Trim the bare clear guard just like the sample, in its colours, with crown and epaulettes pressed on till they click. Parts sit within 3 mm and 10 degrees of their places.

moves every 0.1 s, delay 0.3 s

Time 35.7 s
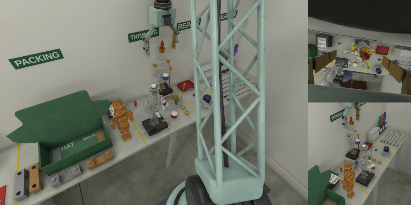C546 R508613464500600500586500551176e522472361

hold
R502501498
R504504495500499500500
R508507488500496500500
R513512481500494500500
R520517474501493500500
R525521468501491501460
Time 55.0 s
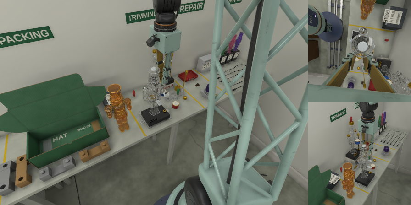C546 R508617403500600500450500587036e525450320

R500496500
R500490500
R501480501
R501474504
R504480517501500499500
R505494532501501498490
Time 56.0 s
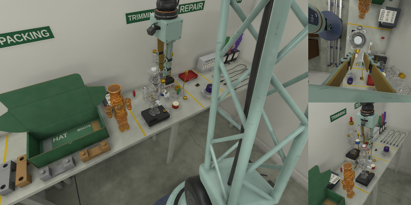C546 R510607410501600501451500587036e526449318

R477544522505501494500
R479546517505501495500
R482549512505500495500
R484551507505499495500
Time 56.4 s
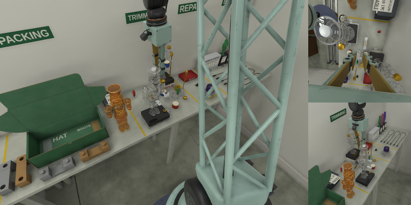C546 R503622426510599504453502588026e515460341

R487552501504497495500
R491550496504497496500
R495543495504497498500
R497536495503498499500
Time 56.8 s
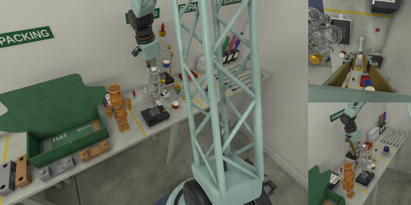C546 R496640431517598507454502589026e506468351

R499524497
R499515498
R500506500
hold
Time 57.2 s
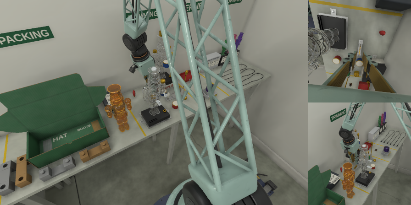C546 R494660429522597512451501587026e497478362

R500501500
hold
hold
hold
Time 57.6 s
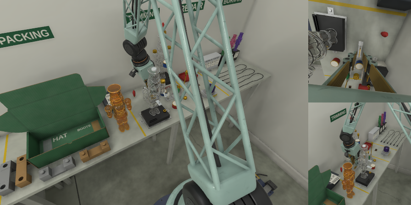C546 R494662429522597513451500587026e497478363

R500503499
R499507499
R499512500500501500500
R499515500
R500516500
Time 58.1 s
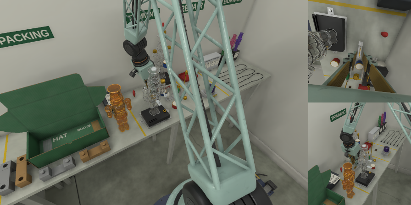C546 R494663429522597512451500587026e497479363

R500514500
R500512500
R500508500
R500504500
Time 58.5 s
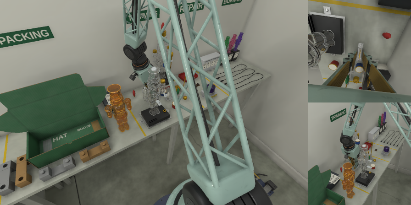C546 R493669429522597512451500587026e495482367

hold
hold
R500500499500500500474
hold
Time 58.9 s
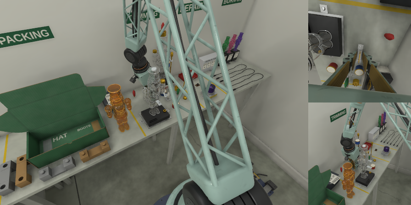C546 R493672429522597512451500587026e494485369

R500500500
hold
hold
hold
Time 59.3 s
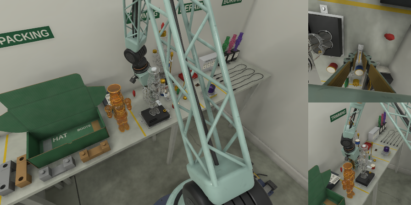C546 R493672429522597512451500587015e494485369

hold
hold
R500498500
R500495500
R500492500
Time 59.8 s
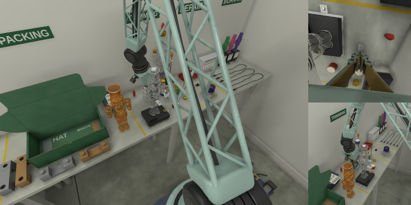C546 R493672429522597512451500587001e494485369

R499489500
R497481499
R494472498499501501500
R487463496498501502500
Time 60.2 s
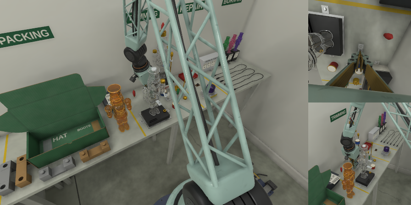C546 R493670429522597512451500587001e495484368

R480458494497502503500
R475454491497502503500
R474454488497502504500
R473455483497502505500
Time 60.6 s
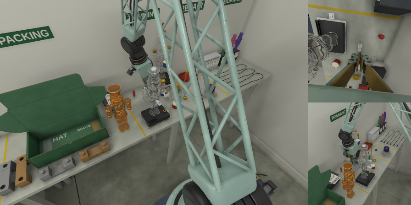C546 R488655427519597511453500588001e497474357

R475457480496502506500
R477458475496501506500
R480460470496500506500
R484462464496500505500
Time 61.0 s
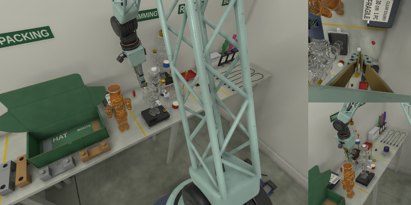C546 R477636420514599508455499589001e499464343

R488465461496500505500
R492470456495499505500
R497476452495499506500
R503485449495499505500
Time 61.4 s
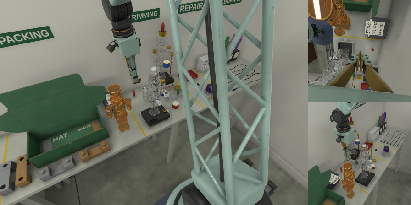C546 R470619406507600505455499589001e504454325

R509494447495499504500
R515508450496498503500
R519521455
R522533464498499499500
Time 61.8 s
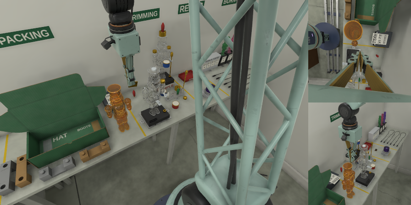C546 R470612388501600502454498589001e510449312

R524540474500499496500
R526544487502499493500
R525544498505499490500
R520539508506499488500
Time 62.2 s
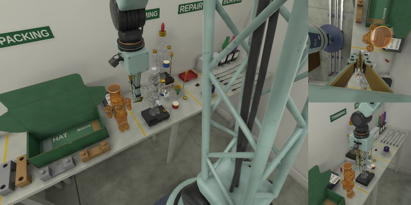C546 R478622371499600501452499588001e514446305

R515532512507500488500
R513529515507500488500
R511529515506499490500
R508527514506499492500
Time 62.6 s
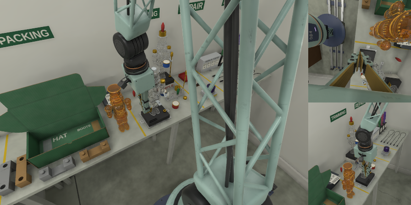C546 R488640371512599506451501587001e506451316

R505521510504500495500
R501513504
R500505501
hold
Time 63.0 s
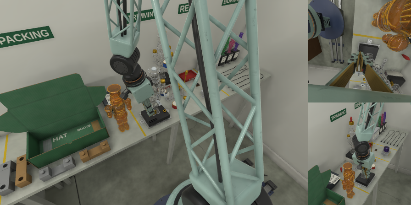C546 R493653376525596513451501587001e493460332

hold
hold
R501505501
R501510500
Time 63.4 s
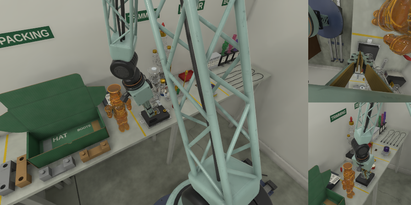C546 R493654377525596514451500587001e491461333

R500514500
R500514500
R499513500501500500500
R500510500
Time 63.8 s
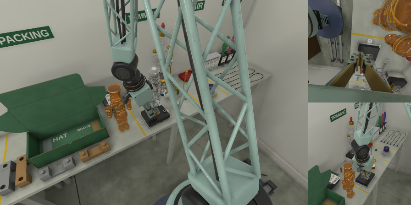C546 R493657377525596514451501587001e491463335

R500507500
R500507501
hold
R499502501
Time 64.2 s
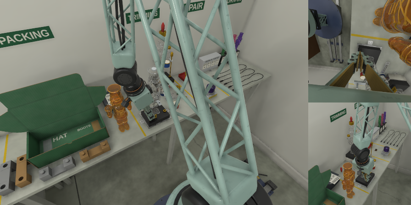C546 R493662377525596515451500587001e486467341

R499501501500500500500
R499501502
R500501501
R500502500
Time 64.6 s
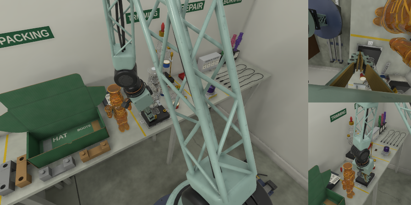C546 R493664377525596514451500587001e486468342

R501501498
hold
R500501500
hold
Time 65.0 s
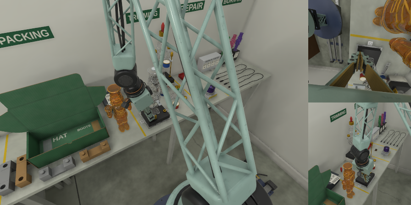C546 R493664377525596514451500587001e486468342

R500502501
R500502500
hold
hold
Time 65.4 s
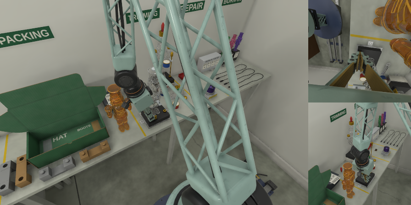C546 R493664377525596514451500587001e485468343

hold
hold
R500501501499500501500
R500502501499500502500
R501502501499500503500
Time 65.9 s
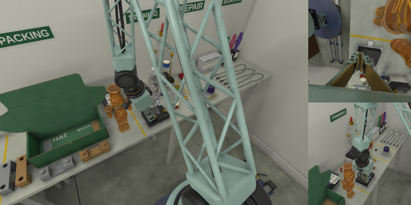C546 R493665377525596514451500587001e485469343

R501501500499500503510
R501501500499500502509
hold
hold
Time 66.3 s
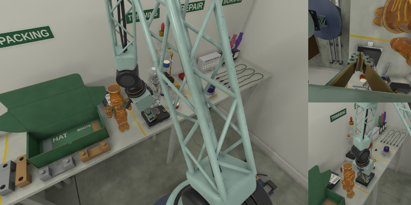C546 R493666377523596513451500587001e487469344

hold
hold
R500495500
R500488499
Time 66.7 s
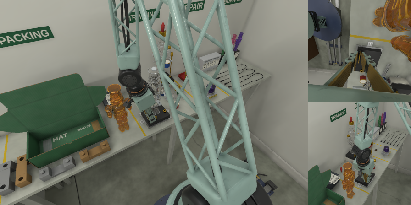C546 R493666377522597512451500587015e488469344

R500479495500503499500
R501474489500506499500
R503475479501511498500
R505481472501516497540
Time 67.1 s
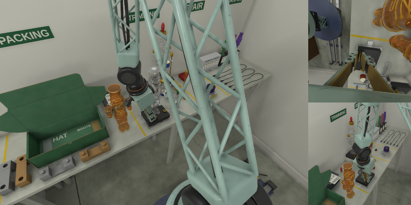C546 R493661376522597512452500588015e490465340

R506485470500519497540
R510486472499520497540
R512484478499520497540
R514482485499520498540
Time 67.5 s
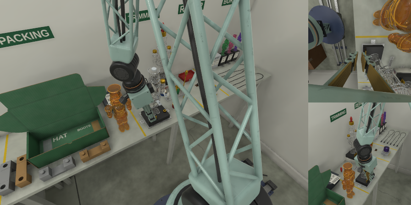C546 R494653368526596510468499595015e492460330

R518477493499520499529
R522473502499520500500
R527468514499520501500
R531466523499519502500
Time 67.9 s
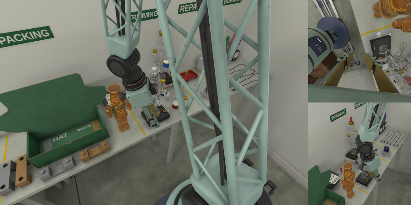C546 R499645359530595502496499600061e496455323

R532468532500518503500
R532471537501516503500
R532476542502514503500
R531481545503513503500
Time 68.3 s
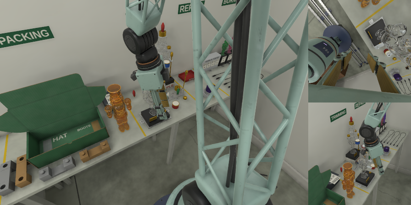C546 R511631366525596493524501597068e511449316

R528487549504512503500
R526493551504511504500
R521500553505511505500
R517507555506512505500
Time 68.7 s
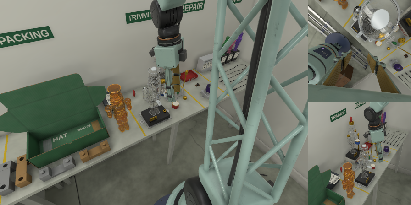C546 R523622383515598490544502590068e524448316

R509516554507512505500
R502524552508512506500
R494530548509511506500
R489533544509510505500
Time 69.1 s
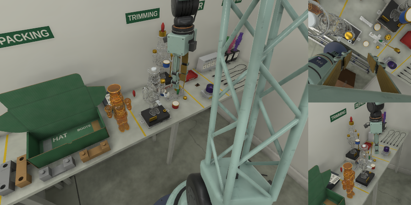C546 R531622406505600493559503581068e531452327

R483537540508510504500
R480540536508510504500
R478542532508509505500
R478542528508508505500
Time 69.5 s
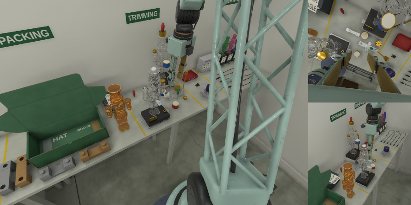C546 R527637427496600502572502569068e533462348

R482539521506506504500
R486534514505505502500
R491525509
R495517504503501501500
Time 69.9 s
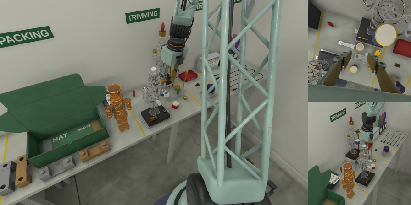C546 R519651438491599510579501561068e531470359

hold
R500503500
hold
hold
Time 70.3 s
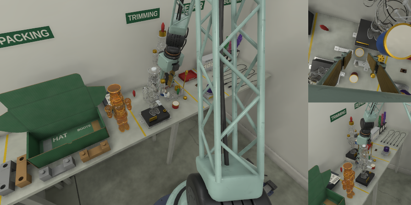C546 R516661441490599513581500558068e528477368

R500504500
R500508500
R499514500
R499517500
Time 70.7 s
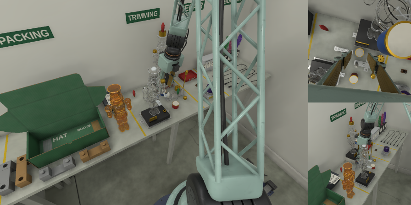C546 R516661441490599514581500558068e528477368

R500519500
R500517500
R500512499
R500509500
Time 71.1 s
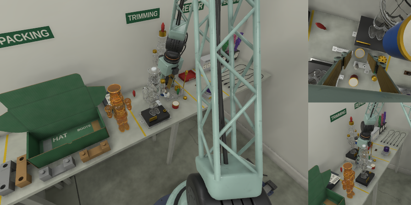C546 R516668441490599514581500558068e528481373

R500505500
hold
hold
R500500500500500500471
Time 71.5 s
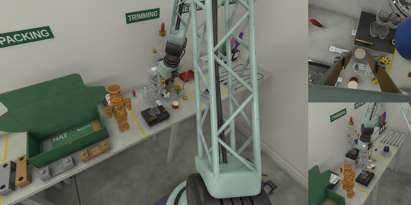C546 R516672441490599514581500558068e528484376

R500500500
hold
hold
hold
hold
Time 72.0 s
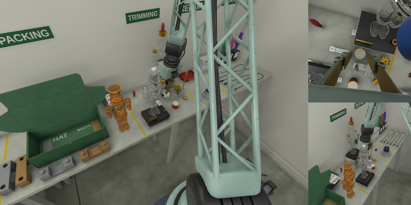C546 R515672441490599514581500558055e528484376

hold
R500500500500500500495
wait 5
R500495500
R501488499
R502476498
R503467496
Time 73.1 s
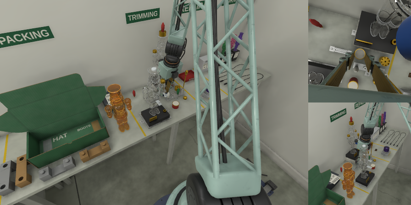C546 R515672441490599514581500558043e528483375

R508458490500501500500
R513453482500501501500
R518453475500501501500
R521457470500501501500
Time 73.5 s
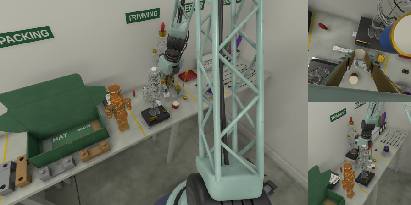C546 R516661440490598514581500558043e529478369

R522463465499502500500
R522466460499502500500
R518470456
R513473452498501500500
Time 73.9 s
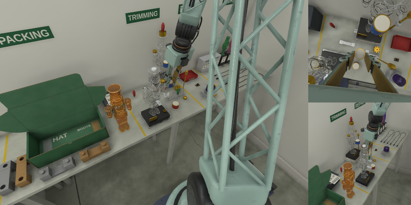C546 R524642429489598517583500556043e534464350

R504477450498502499500
R496478448497503499500
R484480450497503499500
R475482453497503499500
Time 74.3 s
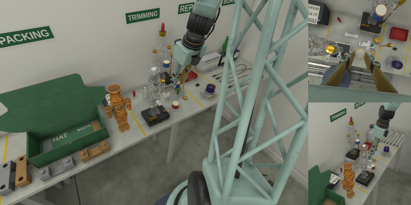C546 R531629410489598518584500554043e538452328

R466485457497504500500
R461488462496504500500
R462496470496503501500
R467504480
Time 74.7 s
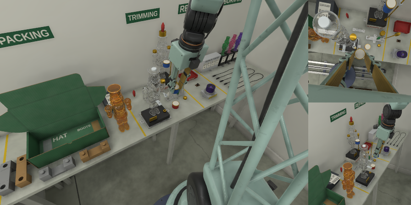C546 R524621389492598518587498549043e535444305

R478510491
R489510498
R496507501499501502500
hold
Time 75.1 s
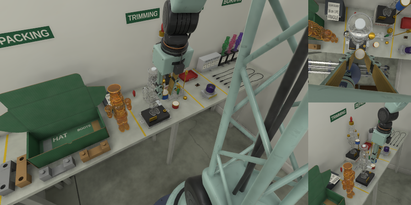C546 R509620378494598516589498546043e530442295

hold
hold
R498502503
R496505506
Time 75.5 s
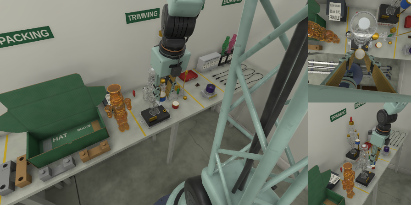C546 R508622378492599515589500545043e529443298

R495509508
R495512508
R497513505
R499511502
R500508500
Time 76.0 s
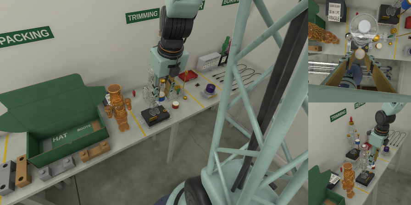C546 R506624380492599515589500545043e527444302

R500508500
R500508500
R500507500
hold
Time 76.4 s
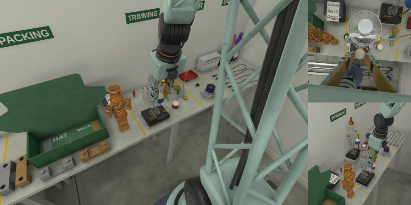C546 R506629382492599515589500545043e526446309

hold
hold
R500503500
R500505500
